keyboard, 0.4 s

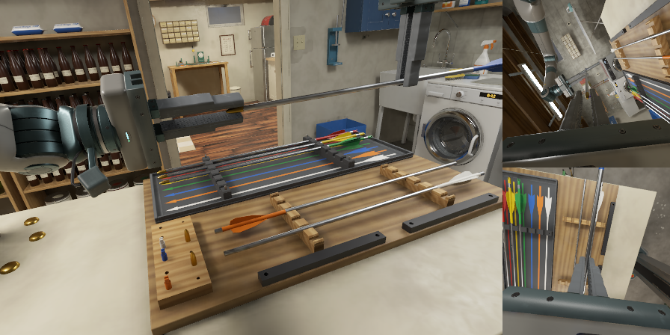R 280 90 539, 0 100 -1, 35 -1 -94, 8. L -33 95 420, 94 0 35, -12 93 34, 18. Base. Camera 373, -3 42 91, 100 7 0

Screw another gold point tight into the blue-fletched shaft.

R> x7 L> k37 l14
